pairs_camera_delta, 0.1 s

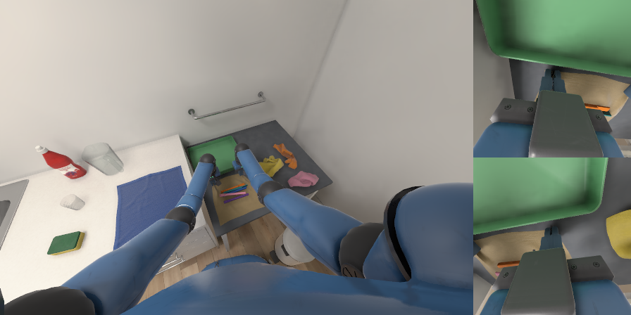R 26 97 993, 0 61 79, 92 -31 25, 2. L -141 153 949, 0 61 79, 92 -31 24, 6. Base. Head -10 52. Camera 1636, 0 -62 -79

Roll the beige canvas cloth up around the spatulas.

R: position x=+1 y=+2 z=+1 rotation rx=+0.5 ry=+0.0 rz=+0.0 grip=+2 | L: position x=-1 y=+3 z=+1 rotation rx=+0.0 ry=-0.7 rz=-0.1 grip=-1 | base forward=+0 left=+0 turn_left=+0.0
